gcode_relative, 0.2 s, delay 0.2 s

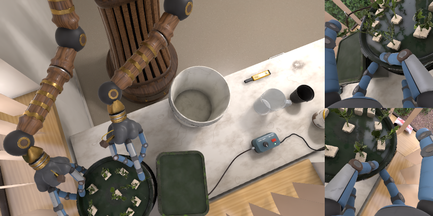R 815 -509 1032, 74 21 -64, 2 -96 -29, 11, tips 0 -15 179, 115 0 177, -1 16 178, -115 0 177. L 782 -271 1033, 84 -5 -54, 2 -99 12, 16, tips 0 17 177, 116 0 176, -2 -19 178, -115 0 177. Camera 840 -194 1902, -24 12 -96, 38 92 2

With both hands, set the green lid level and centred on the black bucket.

T1 G91 G1 X0.5 Y3.4 Z-22.4 A0.2 B0.4 C0.4 S0.2
T2 G91 G1 X0.1 Y3.1 Z-21.8 A0.0 B0.7 C0.4 S0.7
